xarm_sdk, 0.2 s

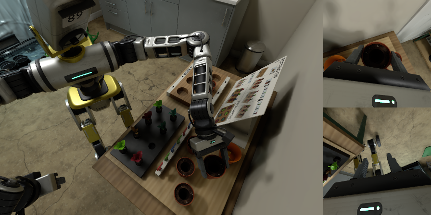R 403 -220 174, -34 3 -94, -6 -100 0, 54. L 622 277 197, 71 -9 -70, -12 -99 0, 75. Base. Camera 669 50 748, -52 28 -81, 48 88 0
right.set_servo_cartesian([403.5, -220.1, 173.7, -179.8, 20.0, -3.7])
right.set_gripper_position(414)
left.set_servo_cartesian([621.5, 277.1, 197.2, -179.8, -45.4, -7.2])
left.set_gripper_position(577)
base.move(0.0, 0.0, 0.0)

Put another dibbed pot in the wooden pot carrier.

right.set_servo_cartesian([403.3, -220.1, 173.9, -179.9, 19.9, -3.7])
left.set_servo_cartesian([581.1, 309.2, 215.3, -180.1, -44.9, -8.5])
left.set_gripper_position(553)
